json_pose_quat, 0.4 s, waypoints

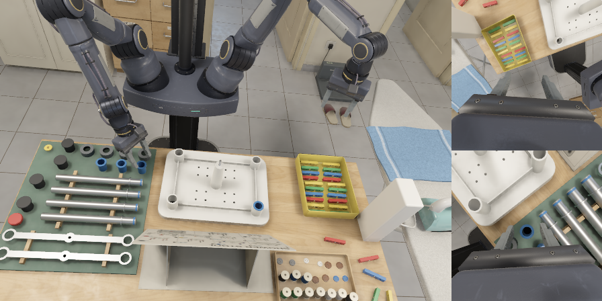R 409 -119 95, 24 35 -90, 83 -56 0, 56. L 358 500 382, 0 0 -100, -44 -90 0, 66. Base. Camera 1086 64 1061, -61 10 -79, 0 99 13
{"right": {"position": [0.409, -0.119, 0.095], "rotation": [0.101, -0.862, -0.457, -0.195], "gripper": 0.056}, "left": {"position": [0.358, 0.500, 0.382], "rotation": [0.002, 0.974, -0.226, 0.001], "gripper": 0.066}, "base": [0.000, 0.000, 0.000]}

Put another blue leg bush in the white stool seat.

{"right": {"position": [0.404, -0.127, 0.087], "rotation": [0.102, -0.857, -0.467, -0.193]}, "left": {"position": [0.358, 0.500, 0.381], "rotation": [0.001, 0.974, -0.226, 0.001]}}
